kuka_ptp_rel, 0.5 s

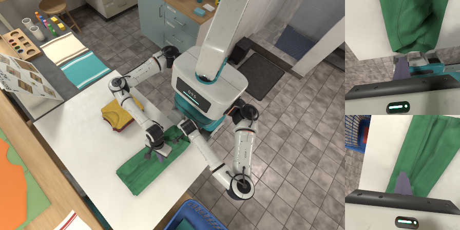R joints 85 12 -86 98 -99 79 76, 417 76 44, 8 25 -97, 19 -95 -23, 0. L joints 91 33 -94 136 -76 83 102, 202 96 44, -28 0 -96, 0 -100 0, 0. Torso joints 359. Base. Camera 553 207 980, -35 -26 -90, -70 71 7

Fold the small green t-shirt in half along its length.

R: PTP_REL {A1 2.79, A2 4.63, A3 2.72, A4 -1.78, A5 4.78, A6 2.92, A7 -17.60}
R: GRIP(13.5)
L: PTP_REL {A1 4.20, A2 5.44, A3 3.93, A4 -4.57, A5 5.65, A6 3.16, A7 2.32}
L: GRIP(15.0)
